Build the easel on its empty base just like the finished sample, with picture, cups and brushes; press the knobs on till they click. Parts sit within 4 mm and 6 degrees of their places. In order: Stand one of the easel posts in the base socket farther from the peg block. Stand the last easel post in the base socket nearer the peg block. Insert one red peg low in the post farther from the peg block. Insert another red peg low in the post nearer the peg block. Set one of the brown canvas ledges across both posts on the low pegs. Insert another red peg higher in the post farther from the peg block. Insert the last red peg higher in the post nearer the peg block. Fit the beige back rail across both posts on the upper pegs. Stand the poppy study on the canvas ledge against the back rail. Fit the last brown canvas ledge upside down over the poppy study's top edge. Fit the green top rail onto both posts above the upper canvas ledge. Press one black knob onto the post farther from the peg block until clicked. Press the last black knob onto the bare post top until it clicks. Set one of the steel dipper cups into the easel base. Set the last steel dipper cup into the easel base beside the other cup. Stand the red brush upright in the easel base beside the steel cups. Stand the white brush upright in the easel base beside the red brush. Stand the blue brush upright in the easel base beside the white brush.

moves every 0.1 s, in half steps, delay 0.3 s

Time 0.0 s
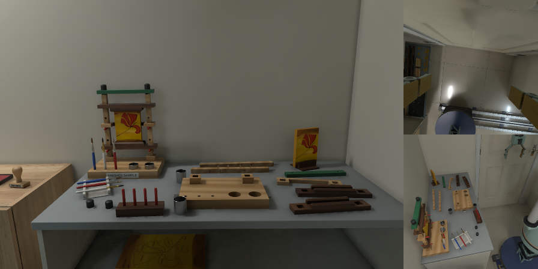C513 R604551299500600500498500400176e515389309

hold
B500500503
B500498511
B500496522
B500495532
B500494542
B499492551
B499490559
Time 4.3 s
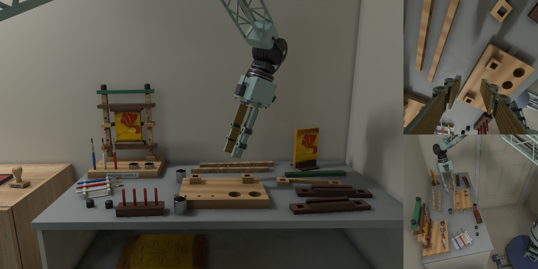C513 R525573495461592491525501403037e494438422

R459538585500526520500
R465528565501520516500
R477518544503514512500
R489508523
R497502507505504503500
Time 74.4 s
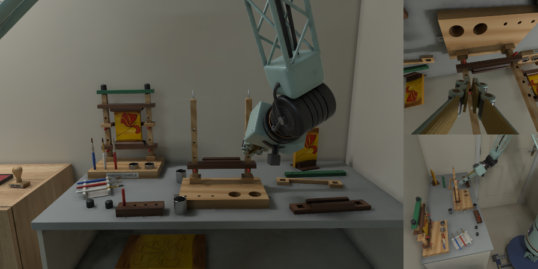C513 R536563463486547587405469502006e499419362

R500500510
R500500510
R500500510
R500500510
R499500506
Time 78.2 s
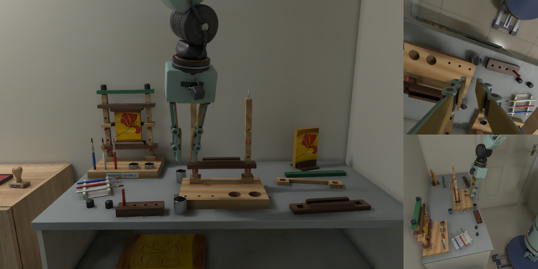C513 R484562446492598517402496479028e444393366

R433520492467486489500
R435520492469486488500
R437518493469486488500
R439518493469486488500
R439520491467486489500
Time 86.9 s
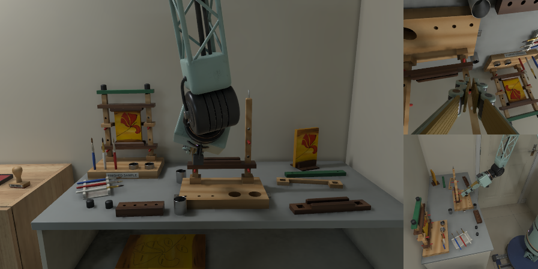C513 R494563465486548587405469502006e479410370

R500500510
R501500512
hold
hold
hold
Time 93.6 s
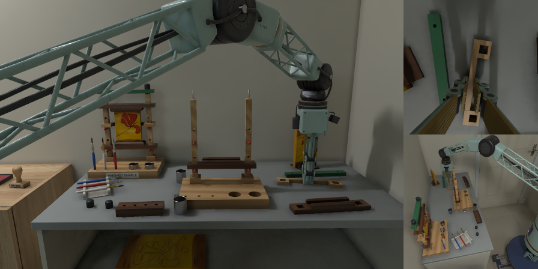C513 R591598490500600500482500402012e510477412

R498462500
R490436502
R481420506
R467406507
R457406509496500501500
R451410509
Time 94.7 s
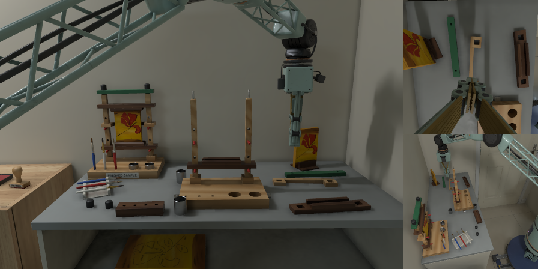C513 R577562493501600499481499402000e498455409

R506512499500500500500
R514528497500500500517
R526548496500498500500
R534564495500494500538
R534574495502490500500
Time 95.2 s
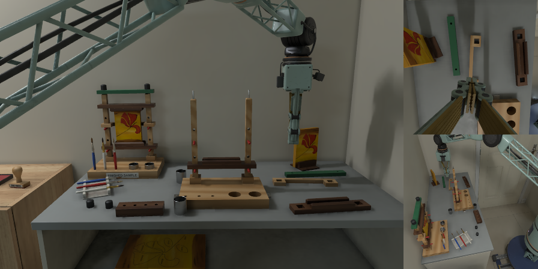C513 R579565493500600498482498402000e499458410

R530570496504488499500
R522554497504490499500
R514536499502494500500
R506516501
R502504500502498498500
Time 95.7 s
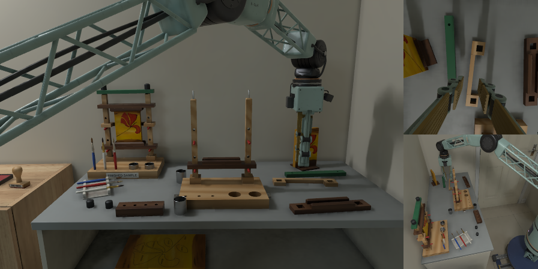C513 R587583492499600499490499401038e506469411

hold
R500498500
hold
hold
R500516500
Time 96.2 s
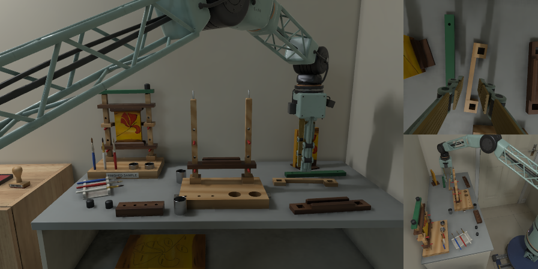C513 R588585492500600500492500400038e507470411

R500532500500502500500
R502542500
R500540500
R500538500
R500534500
R500518500
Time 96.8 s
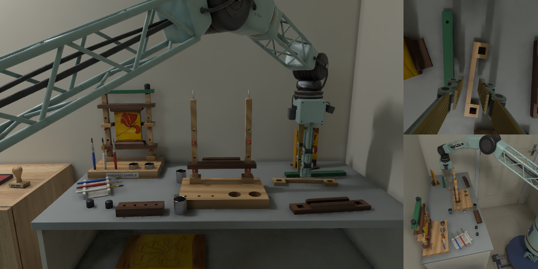C513 R588592492500600500491500400038e508473412

hold
hold
R500500500500500500462
hold
hold
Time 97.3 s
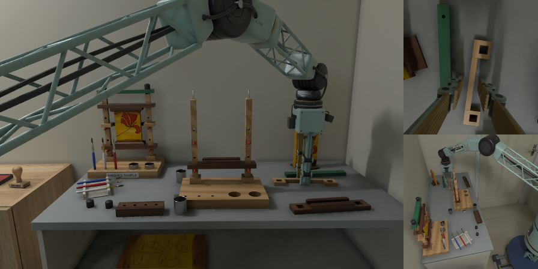C513 R588597492500600500491500400038e508475413

hold
hold
hold
hold
hold
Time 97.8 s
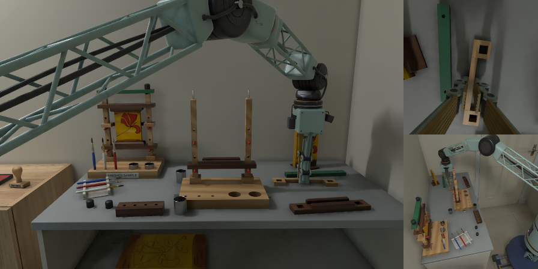C513 R588597492500600500491500400012e508475413

R500482500
R500462500
R492434500
R484420499
R473406500
R464404502498498502500
R456404503
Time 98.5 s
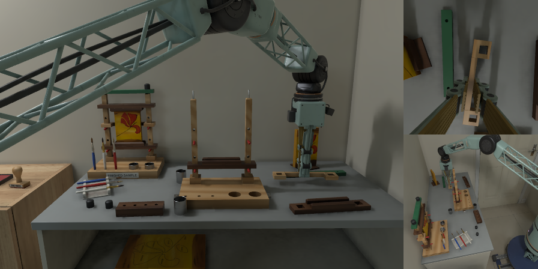C513 R587587492500600500491500400012e506467411

R454406504498498502500
R452408506
R450408507498498502500
R448410505
R446410506498498502500
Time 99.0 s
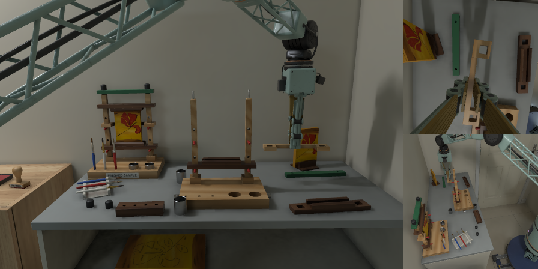C513 R575558493501600501492501400012e495450407

R442412506498496502500
R440412505
R437414503498498502500
R433420502498496502500
R428426497
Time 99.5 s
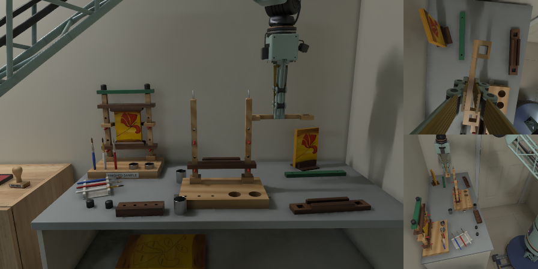C513 R561536494501600501494501400012e483435403

R421432493498498502500
R415440486498498502500
R411452478498498502500
R405468469
R406482463
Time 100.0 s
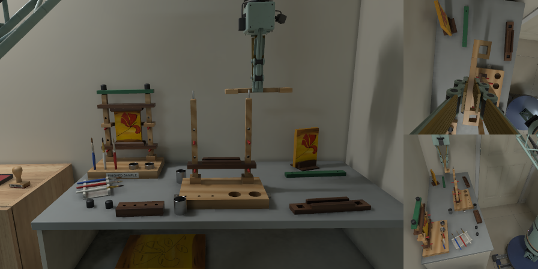C513 R542515493501600501497501400012e468420397

R421496464
R440504470
R470516484
R491522496
R502518502
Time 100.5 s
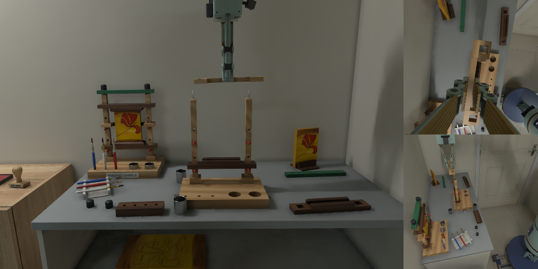C513 R518510484502600501497501400012e452405385

hold
hold
hold
R500512500
R500526500
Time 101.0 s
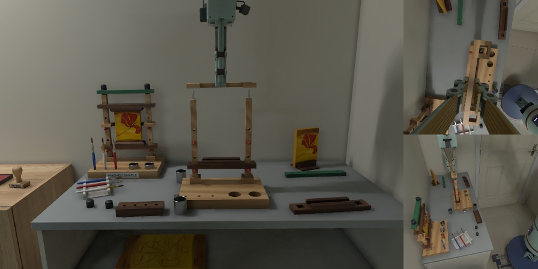C513 R516513483500600500497500400012e453405385

R500534500
R500534500
R500528500
R500522500
R500520500
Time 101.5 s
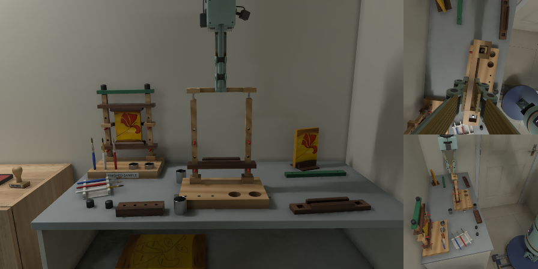C513 R516520482500600500497500400012e454406386

R500530500
R500546500
R500558500
R500564500
R500564500
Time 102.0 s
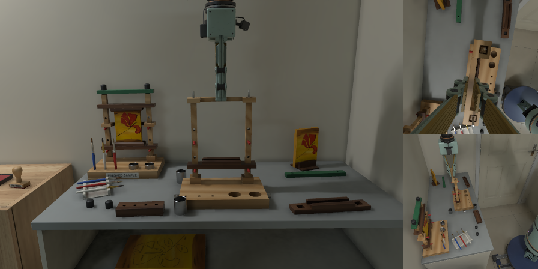C513 R516528482500600500497500400012e455408388

R500564500
R500562500
R498552500
R500540500
R500528498
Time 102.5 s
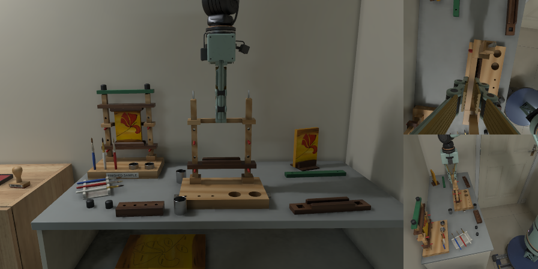C513 R516545483500600500497500400012e458412393

R500520498
R500510500
hold
hold
hold
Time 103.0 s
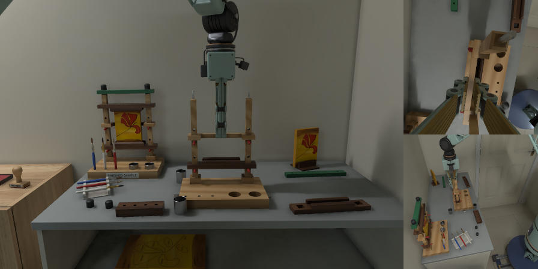C513 R516554482500600500497500400012e459414395

hold
R500498500500498500511
hold
R500500500500500500500
hold
hold
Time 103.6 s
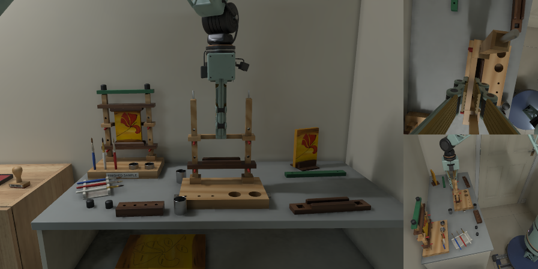C513 R516554483500600500498500400013e459414395

hold
R500482500
R501464504
R508458517500500498500
R522466536499498494503
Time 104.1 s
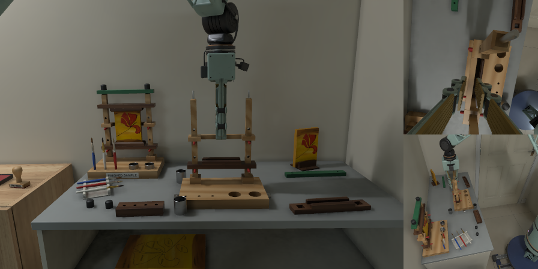C513 R516551483500600500498500400024e459414394

R543476558497492486500
R564484570497486478507
R577496571500484471500
R586500567503482469503
R591502560506482470500
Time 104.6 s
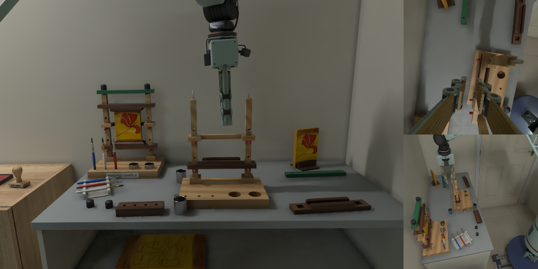C513 R527544496511599499505498400031e459418400

R597506553506482472503
R598508546507482474500
R600510544509484476500
R599512542509484477500
R599514540508484480503
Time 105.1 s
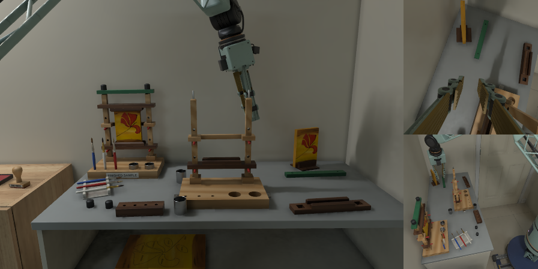C513 R549544510531595504520498402037e465429410

R600514538506488480500
R602516537506490482500
R603518539505492487500
R602516537506494489500
R600518538
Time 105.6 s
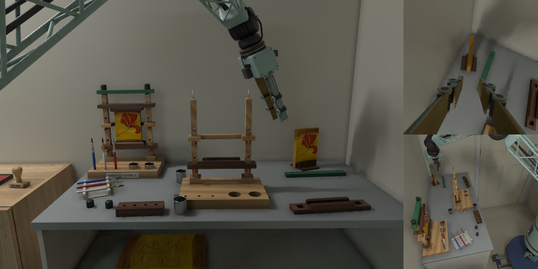C513 R576547521543590513531499405040e476442415

R592516535
R573514527505500493500
R551510518
R525502511
R509506504
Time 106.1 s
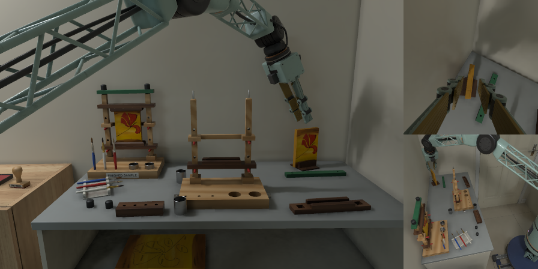C513 R600551530545588515533499406040e490466423

hold
hold
R502518502
R502538502
R502550502
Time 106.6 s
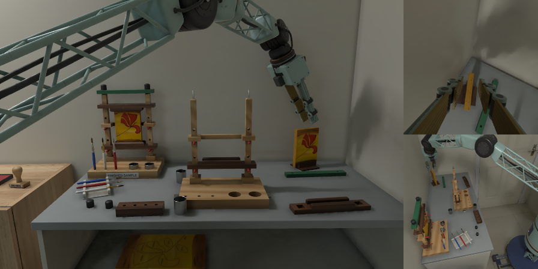C513 R603552531547587517533500406040e492469424

R502546502
R500540500
R500536500
R500518500
R500506500
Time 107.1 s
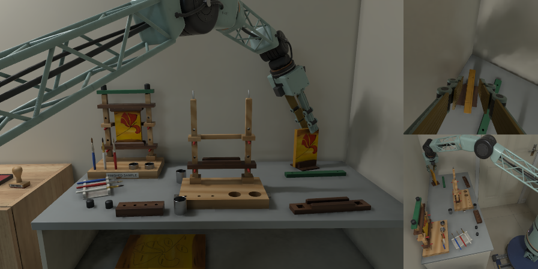C513 R603563532547587516533500406040e492472425

hold
R500500500500500500470
hold
hold
hold
hold
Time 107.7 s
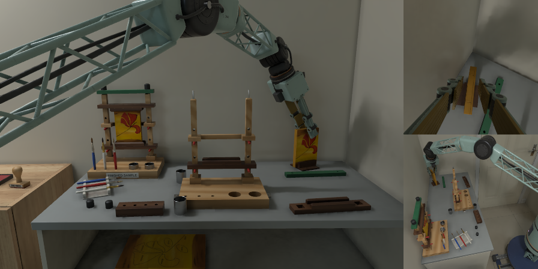C513 R603565532548586517533500406039e493472425

hold
hold
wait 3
R500482500
R500462498
R493448485
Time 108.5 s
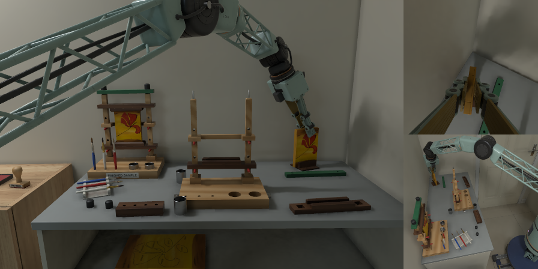C513 R603565532548586517533500406015e493472425

R485448470
R470452447498502502500
R460458427497502503500
R453460414495504505500
R450460409493506508500
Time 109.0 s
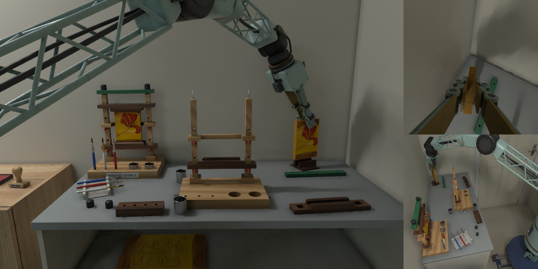C513 R600554525548586517533500406015e489458419

R448462409491506508500
R446464411489506506500
R444464412491508506500
R442464412491508508500
R441466415491508506500
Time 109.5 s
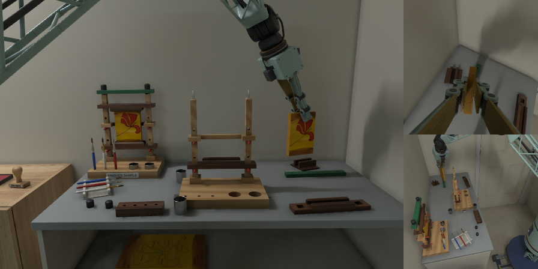C513 R586543501548587513530498405015e477430403

R437468415491510506500
R433470418493510506500
R430470421493510506500
R425472426495512505500
R420476433495514503500
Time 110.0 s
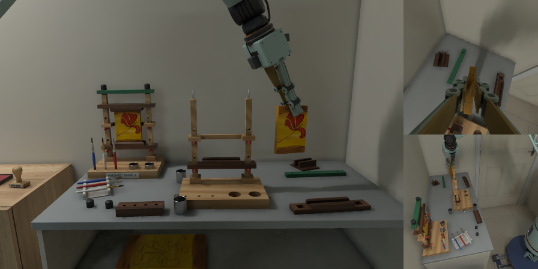C513 R569534478547588507524495403015e464411386

R412480441497514503500
R402486454498516502500
R398490471500518500500
R394498492500518500500
R398508518502516500500
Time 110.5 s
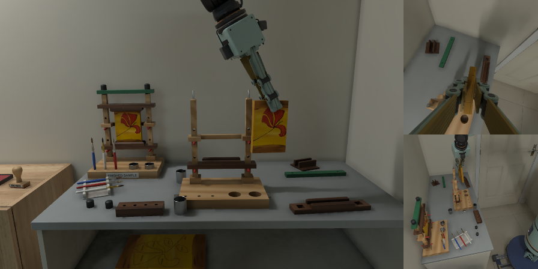C513 R546529460547588503513496401015e447397372

R405516541502514498500
R426526563502512500500
R453532574502508500500
R479530564
R492520547
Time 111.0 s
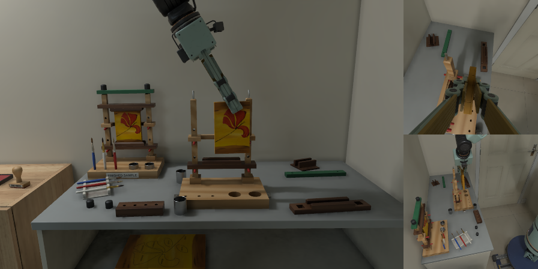C513 R519531465551586499499499400015e434395376

R501514533
R502512528
R502508518
R502504508502500500500
hold
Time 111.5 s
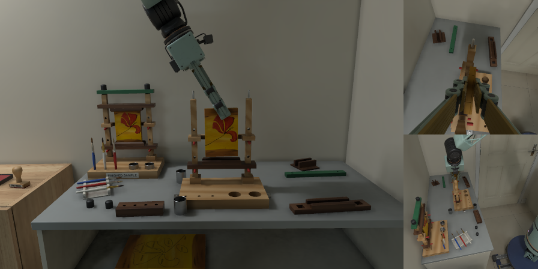C513 R517537477551586498498499400015e436401387

hold
R498500500
R498502500
R498504502
R498508502
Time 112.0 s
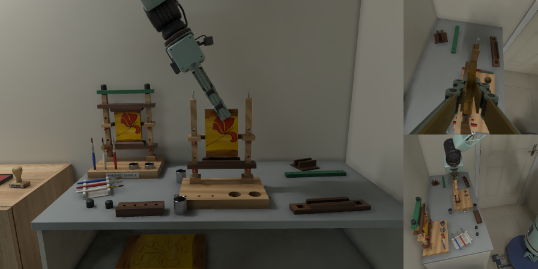C513 R517537478551586499498500400015e436401387

R500508500
R500508500
R500508500
R500508500
R500508500
